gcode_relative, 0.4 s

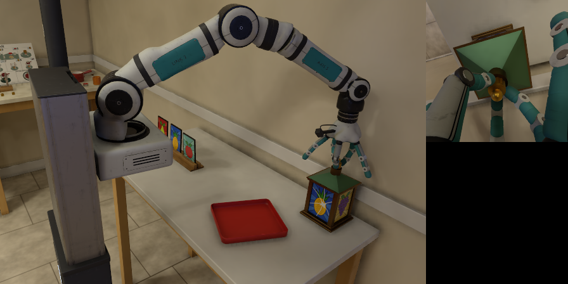R 693 -234 1076, 0 0 -100, 89 46 0, 20, tips 0 -18 146, 99 -32 140, 11 15 146, -10 14 146, -99 -32 140. Base. Camera -176 -884 1591, 47 78 -42, 87 -50 4

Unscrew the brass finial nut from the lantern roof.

G91 G1 X0.1 Y-0.3 Z0.5 A-0.2 B-0.3 C34.1 S21.7
M100 (thumb) 0.0 -10.7 4.9
M100 (index) 5.5 -1.5 -3.1
M100 (middle) 3.6 6.9 3.6
M100 (ring) -5.6 6.1 3.8
M100 (little) -3.0 -0.7 -1.3
